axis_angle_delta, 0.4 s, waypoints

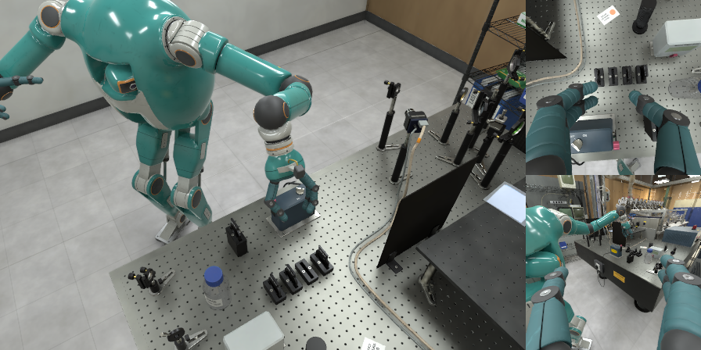R 397 -62 328, -24 97 -11, 97 24 4, 126, tips 0 -75 146, 12 74 147, -12 74 147. L 363 687 190, 29 38 -88, 76 -65 -3, 44, tips 0 31 145, 12 -30 146, -12 -30 146. Camera 893 867 901, -62 -30 -73, -42 91 -3

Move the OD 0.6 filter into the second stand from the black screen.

right position: 0.0 0.0 0.0
left position: 0.4 7.2 -7.6; rotation: -0.35 0.53 0.77 11.9; gripper: 4.4; thumb: 0.0 0.0 0.0; index: 0.0 0.0 0.0; middle: 0.0 0.0 0.0
